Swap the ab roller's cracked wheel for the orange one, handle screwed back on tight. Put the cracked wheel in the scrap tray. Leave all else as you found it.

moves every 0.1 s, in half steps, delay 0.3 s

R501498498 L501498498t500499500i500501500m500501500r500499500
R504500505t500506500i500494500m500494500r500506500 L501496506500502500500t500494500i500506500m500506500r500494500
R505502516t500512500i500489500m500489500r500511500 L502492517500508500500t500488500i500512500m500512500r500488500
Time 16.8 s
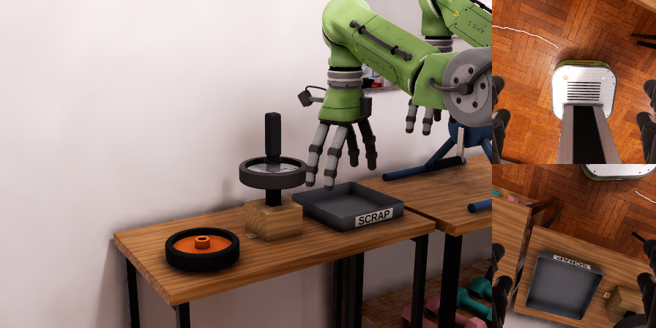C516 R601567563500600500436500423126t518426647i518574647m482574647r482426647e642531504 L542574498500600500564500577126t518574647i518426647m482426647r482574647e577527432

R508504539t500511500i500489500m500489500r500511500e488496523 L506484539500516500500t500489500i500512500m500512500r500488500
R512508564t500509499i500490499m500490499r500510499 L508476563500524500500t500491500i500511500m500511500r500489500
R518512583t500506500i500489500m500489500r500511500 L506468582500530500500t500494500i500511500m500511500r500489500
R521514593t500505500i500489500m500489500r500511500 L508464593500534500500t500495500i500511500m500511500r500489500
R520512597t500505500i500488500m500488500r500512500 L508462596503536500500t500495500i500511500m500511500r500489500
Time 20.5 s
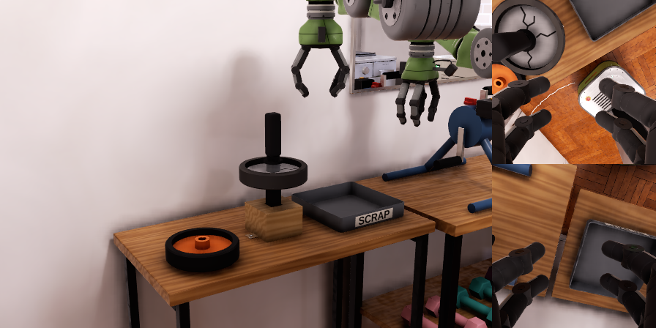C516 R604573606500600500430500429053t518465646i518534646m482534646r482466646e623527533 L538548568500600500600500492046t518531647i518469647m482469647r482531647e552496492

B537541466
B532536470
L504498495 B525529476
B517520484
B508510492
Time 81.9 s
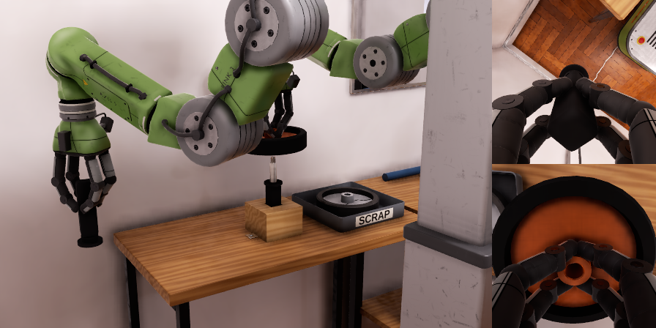C516 R515574579500600500419500442000t520498646i518508647m482508647r482493647e566529524 L430584493500600500592500461002t518509646i518490646m482490646r482509645e491543452

Li504534479m504534477r504470481
Li504534479m504534477r504470481
Li504534479m504534477r504470482
R503498500 Li504534479m504534477r504470482
R500504500 Li504534479m504534477r504470481
R500510500 Li504534479m504534477r504470481
R501512498 Li504534479m504534477r504470482
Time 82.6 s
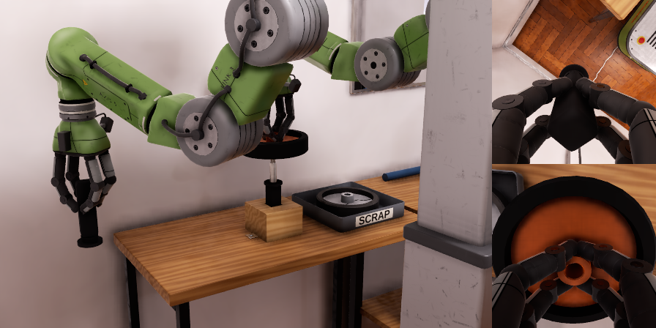C516 R516576579500600500419500442000t520498646i518508647m482508647r482493647e567530524 L430584493500600500592500461002t518509646i518490646m482490646r482509645e491543452

R501514498 Li504534479m504534477r504470482
R501516498 Li504534479m504534477r504470482
R501514498 Li504534479m504534477r504470482
R503514500 Li504534479m504534477r504470482
R503512500 Li504534479m504534477r504470482
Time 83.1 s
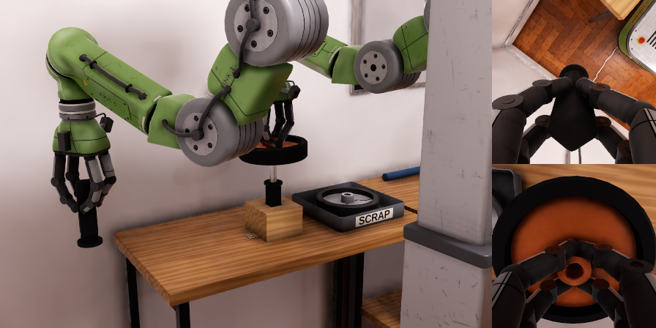C516 R515580579500600500419500442000t520498646i518508647m482508647r482493647e567531524 L430584493500600500592500461002t518509646i518490646m482490646r482509645e491543452

Li504534479m504534477r504470482
Li504534479m504534477r504470482
Li504534479m504534477r504470482
Li504534479m504534477r504470482
R501500498 Li504534479m504534477r504470482
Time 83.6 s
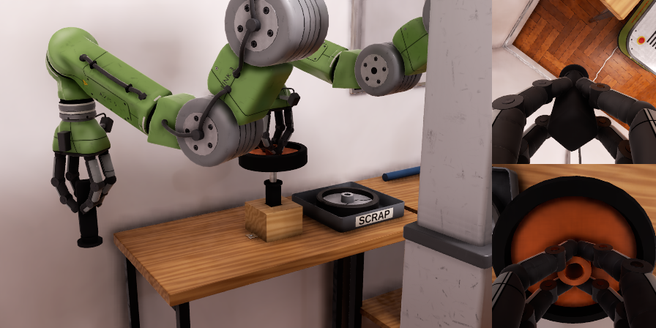C516 R515583580500600500419500442000t520498646i518508647m482508647r482493647e567532523 L430584493500600500592500461002t518509646i518490646m482490646r482509645e491543452

R503506500 Li504534479m504534477r504470482
R504514498 Li504534479m504534477r504470482
R504526498 Li504534479m504534477r504470482
R501532498 Li504534479m504534477r504470482
R501528498 Li504534479m504534477r504470482
R501520498 Li504534479m504534477r504470482
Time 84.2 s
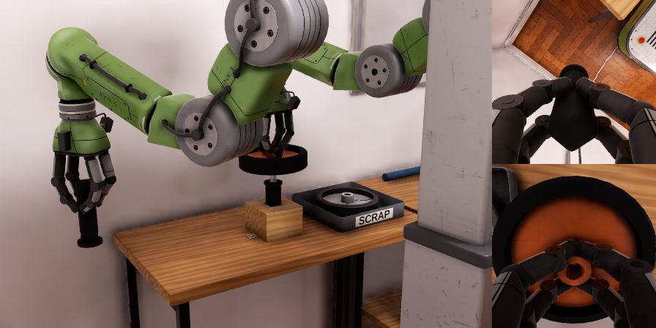C516 R515586579500600500419500442000t520498646i518508647m482508647r482493647e567533523 L430584493500600500592500461002t518509646i518490646m482490646r482509645e491543452

R504516498 Li504534479m504534477r504470482
R503510500502500501500 Li504534479m504534477r504470482
Li504534479m504534477r504470482
R502500497 Li504534479m504534477r504470482
Li504534479m504534477r504470482
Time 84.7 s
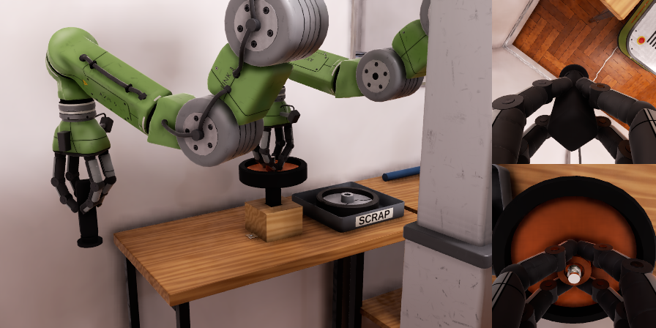C516 R515593579500600500419500442000t520498646i518508647m482508647r482493647e568535523 L430584493500600500592500461002t518509646i518490646m482490646r482509645e491543452

Li504534479m504534477r504470482
R503502500t498510495i500482491m500482491r500519491 L502498501i504534479m504534477r504470482
R503500500t498501498i500492495m500493495r500508495 L508496509i504534479m504534477r504470482
Rt499484500i500512499m500512499r500488499 L520492520500504500500i504534479m504534477r504470482
Rt499472501i500525500m500526500r500475500 L538484539500510500500i504534479m504534477r504470482
R503496500t499473501i500528501m500528501r500472500 L554478555500514500500i504534479m504534477r504470482
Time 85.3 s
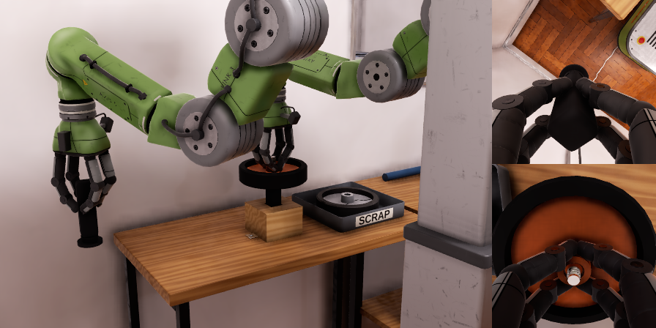C516 R515593579500600501419500442000t520498646i518508647m482507647r482493647e568535522 L430584493500600500592500461002t518509646i518490646m482490646r482509645e491543452

R503484500t499475500i500521501m500521501r500479500 L563474567502516501500i504534479m504534477r504470482
R503472500t499490500i500509500m500508500r500491500 L568474573502518501500i504534479m504534477r504470482
R503452500t499498500i500502500r500498500 L568474576501520498500i504534479m504534477r504470482
R507438500m500499500 L568474576501520498500i504534479m504534477r504470482
R525440506t500502500r500501500 L567472575500518500500i504534479m504534477r504470482
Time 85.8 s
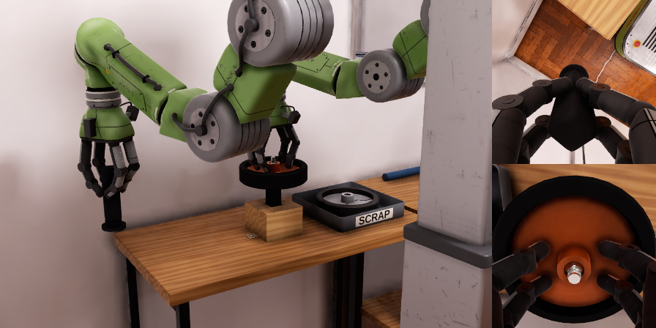C516 R515592579500600500419500442050t519467647i518533647m482534647r482467646e568535522 L440580505500600500588500453002t518509646i518490646m482490646r482509645e494542455

R549454514 L568472573500518500500i504534479m504534477r504470482
R575472523 L569472574501518498500i504534479m504534477r504470482
R593486529 L569472574501518498500i504534479m504534477r504470482
R600492530 L569472574501520498500i504534479m504534477r504470482
R602496531 L569474574503520500500i504534479m504534477r504470482
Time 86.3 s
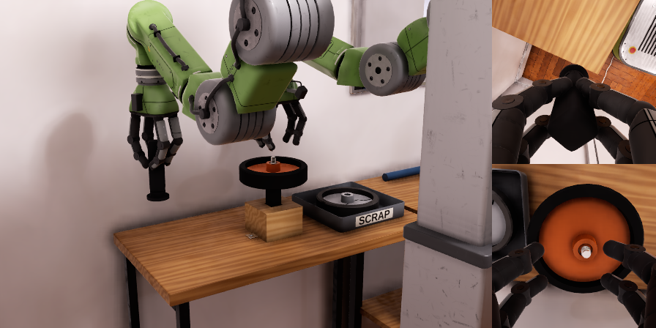C516 R521579581499600501419500442055t518465647i518536647m482535647r482464647e570532523 L458574527499600500578500438002t518509646i518490646m482490646r482509645e497539465

R599496531 L571478573503518500500i504534479m504534477r504470482
R599496531 L572480571500518500500i504534479m504534477r504470482
R597498530 L573484569500518500500i504534479m504534477r504470482
R597496530 L575488566501518498500i504534479m504534477r504470482
R598496529 L578494563503520500500i504534479m504534477r504470482
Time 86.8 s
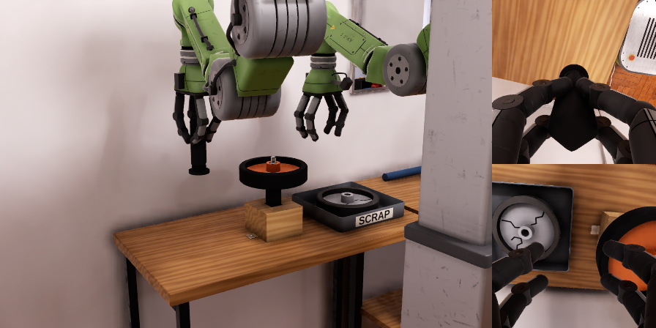C516 R547576590499600500419499442055t518465647i518536647m482535647r482465647e581533523 L477568548500600500566500425002t518509646i518490646m482490646r482509645e500533479

R597496530 L579498561503520500500i504534479m504534477r504470482
R591496528 L574498558503516500500i504534479m504534477r504470482
R581496525e523484520 L566498552503514500500i504534479m504534477r504470482
R558496516 L545498536501512498500i504534479m504534477r504470482
R534496508 L526498519501508498500i504534479m504534477r504470482
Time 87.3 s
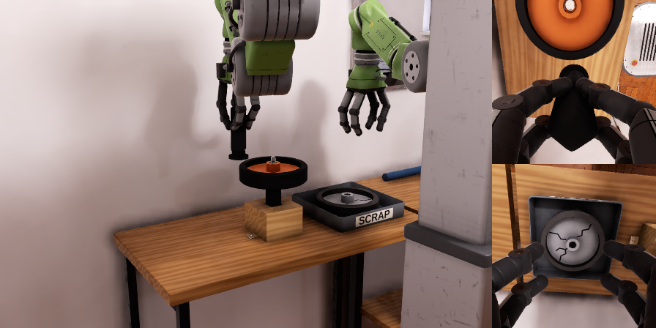C516 R574576599499600500419499442055t518465647i518536647m482535647r482465647e589531525 L498566567499600499551500414002t518509646i518490646m482490646r482509645e507526493

R514496501 L511498506i504534479m504534477r504470482
Li504534479m504534477r504470482
Li504534479m504534477r504470482
L498498496i504534479m504534477r504470482
Li504534479m504534477r504470482
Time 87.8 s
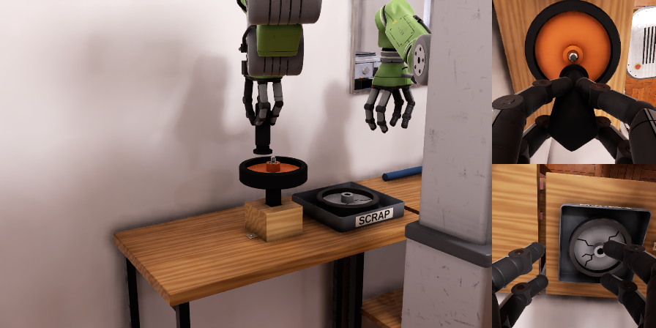C516 R588576604499600500419499442055t518465647i518536647m482535647r482465647e593529528 L510566576500600499543500410002t518509646i518490646m482490646r482509645e512520501

Li504534479m504534477r504470482
R498498496 L498498496i504534479m504534477r504470482
R496498495 L496498495i504534479m504534477r504470482
Li504534479m504534477r504470482
Li504534479m504534477r504470482
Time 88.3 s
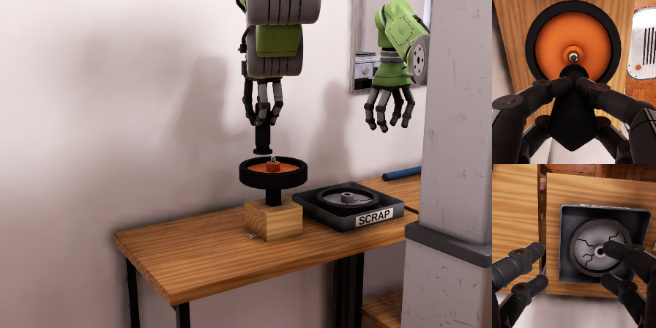C516 R588576604500600500419500442055t518465647i518536647m482535647r482465647e593529528 L510566576500600500543500410002t518509646i518490646m482490646r482509645e512520500

Li504534479m504534477r504470482
Li504534479m504534477r504470482
L506498499i504534479m504534477r504470482
L515498504i504534479m504534477r504470482
L521500508i504534479m504534477r504470482
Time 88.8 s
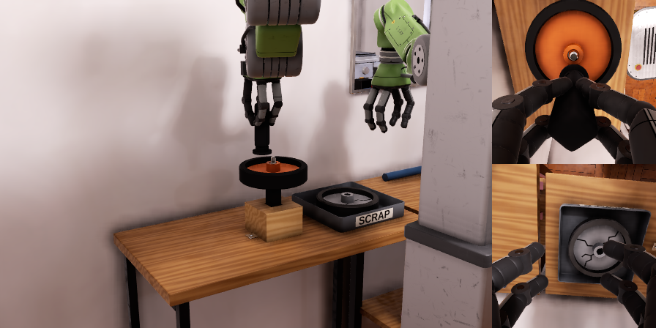C516 R588576604500600500419500442055t518465647i518536647m482535647r482465647e593529528 L510566576500600500543500410002t518509646i518490646m482490646r482509645e512520500

L527502510i504534479m504534477r504470482
L524506508i504534479m504534477r504470482
L514506505i504534479m504534477r504470482
L506510499i504534479m504534477r504470482
L501512496i504534479m504534477r504470482
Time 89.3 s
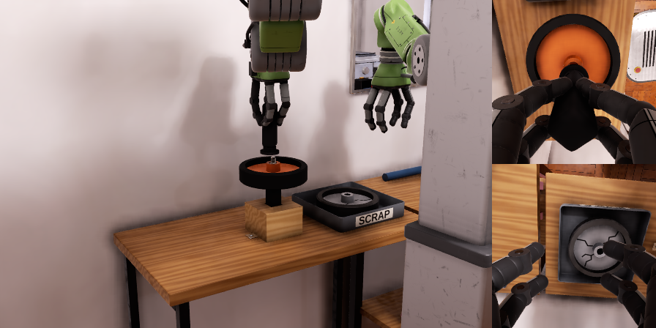C516 R588576604500600500419500442055t518465647i518536647m482535647r482465647e593529528 L515567579500600500543500410002t518509646i518490646m482490646r482509645e514518502

L501512496i504534479m504534477r504470482
L500510497i504534479m504534477r504470482
L500506497i504534479m504534477r504470482
Li504534479m504534477r504470482
Li504533480m504534477r504470483
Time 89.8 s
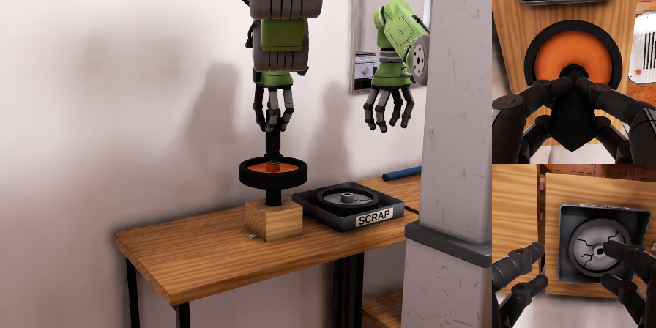C516 R588576604500600500419500442055t518465647i518536647m482535647r482465647e593529528 L516571579500600500543500410002t518509646i518490646m482490646r482509645e515518502

Li504533480m504534477r504470483
Li504533480m504534477r504470482
L498500496500506500500i504534480m504534477r504470482
L500500497500518500500i504534480m504534477r504470482
L500500497500542500500i504534480m504534477r504470482
L501500496500576500500i504534480m504534477r504470482
